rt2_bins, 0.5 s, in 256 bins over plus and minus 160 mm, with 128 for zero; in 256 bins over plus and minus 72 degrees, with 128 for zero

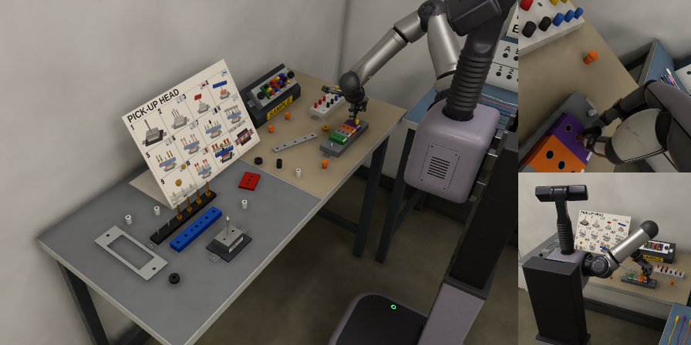R 399 -313 918, 0 0 -100, -9 -100 0, 2, tips 13 28 104, 13 49 106, 6 38 54, -8 36 48. Base. Camera -48 1016 1833, 40 -64 -65, -85 -53 0

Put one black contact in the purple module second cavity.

0 128 130 121 128 128 128 255 129 136 125 130 121 125 128 128 127 128 128 127 128 128 128
